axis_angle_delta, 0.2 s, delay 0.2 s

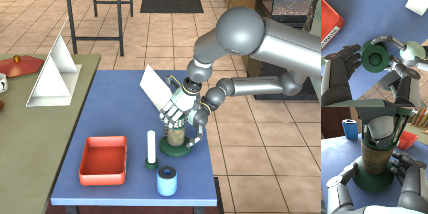R 541 0 38, 51 81 -30, 86 -47 19, 81, tips 0 -50 145, 23 49 147, 0 49 147, -23 49 146. L 548 14 127, 31 -24 -92, -61 -79 0, 67, tips 0 43 145, 23 -41 146, 0 -41 147, -23 -41 146. Base. Camera 428 1065 822, 14 -84 -52, -99 -16 0

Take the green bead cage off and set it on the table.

right position: -0.2 -0.1 -0.9; rotation: -0.79 0.60 0.05 1.0; gripper: 8.5; thumb: 0.0 -0.4 0.0; index: 0.0 0.0 0.0; middle: 0.0 0.0 0.0; ring: 0.0 -0.1 0.0
left position: 0.0 -0.2 -0.2; rotation: 0.51 0.84 -0.18 0.1; gripper: 4.3; thumb: 0.0 -0.8 0.0; index: 0.0 0.5 0.0; middle: 0.0 0.5 0.0; ring: 0.0 0.5 0.0
base: 0.0 0.0 0.0
